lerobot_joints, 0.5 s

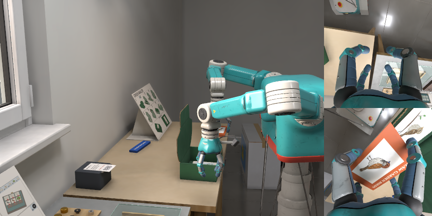R joints 93 56 -78 129 97 -82 103, 338 -151 908, 0 0 -100, 98 -20 0, 89, tips 0 -51 123, 78 0 121, 0 52 123, -81 0 120. L joints 96 84 -98 119 100 -72 6, 399 342 890, -1 0 -100, -71 70 1, 54, tips 0 33 123, 33 0 123, 0 -34 123, -33 0 123. Torso joints 368. Base. Camera 490 1688 1410, 6 -98 -21, -100 -5 -1
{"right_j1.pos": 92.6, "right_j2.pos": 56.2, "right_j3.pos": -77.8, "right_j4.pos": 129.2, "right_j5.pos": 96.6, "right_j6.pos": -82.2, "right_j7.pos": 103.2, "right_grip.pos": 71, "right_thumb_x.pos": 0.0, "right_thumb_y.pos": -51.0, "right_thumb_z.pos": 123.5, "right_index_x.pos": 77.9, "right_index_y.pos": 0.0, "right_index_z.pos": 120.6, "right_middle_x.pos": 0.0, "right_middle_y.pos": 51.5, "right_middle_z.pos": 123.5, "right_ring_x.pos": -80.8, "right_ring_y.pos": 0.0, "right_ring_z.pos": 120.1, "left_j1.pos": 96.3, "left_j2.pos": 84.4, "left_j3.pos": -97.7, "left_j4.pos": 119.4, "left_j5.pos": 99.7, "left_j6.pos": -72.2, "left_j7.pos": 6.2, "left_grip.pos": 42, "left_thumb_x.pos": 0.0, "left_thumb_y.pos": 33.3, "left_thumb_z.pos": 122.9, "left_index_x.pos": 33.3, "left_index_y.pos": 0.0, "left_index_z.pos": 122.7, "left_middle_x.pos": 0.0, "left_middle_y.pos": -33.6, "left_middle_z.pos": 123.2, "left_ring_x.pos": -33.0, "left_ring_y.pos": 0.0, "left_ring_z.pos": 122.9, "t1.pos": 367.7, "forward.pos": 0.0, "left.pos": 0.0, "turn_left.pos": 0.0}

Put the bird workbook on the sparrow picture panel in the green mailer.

{"right_j1.pos": 93.8, "right_j2.pos": 30.5, "right_j3.pos": -81.3, "right_j4.pos": 104.3, "right_j5.pos": 92.0, "right_j6.pos": -81.1, "right_j7.pos": 103.2, "right_grip.pos": 59, "right_thumb_x.pos": 0.0, "right_thumb_y.pos": -33.0, "right_thumb_z.pos": 121.5, "right_index_x.pos": 75.9, "right_index_y.pos": 0.0, "right_index_z.pos": 121.4, "right_middle_x.pos": 0.0, "right_middle_y.pos": 25.4, "right_middle_z.pos": 119.7, "right_ring_x.pos": -85.6, "right_ring_y.pos": 0.0, "right_ring_z.pos": 116.8, "left_j1.pos": 96.1, "left_j2.pos": 84.3, "left_j3.pos": -97.8, "left_j4.pos": 119.5, "left_j5.pos": 99.6, "left_j6.pos": -72.0, "left_j7.pos": 6.4, "left_grip.pos": 43, "left_thumb_x.pos": 0.0, "left_thumb_y.pos": 33.8, "left_thumb_z.pos": 123.1, "left_index_x.pos": 33.1, "left_index_y.pos": 0.0, "left_index_z.pos": 122.6, "left_middle_x.pos": 0.0, "left_middle_y.pos": -33.5, "left_middle_z.pos": 123.3, "left_ring_x.pos": -33.1, "left_ring_y.pos": 0.0, "left_ring_z.pos": 123.1, "t1.pos": 369.1, "forward.pos": -0.1, "left.pos": 0.0, "turn_left.pos": 0.0}
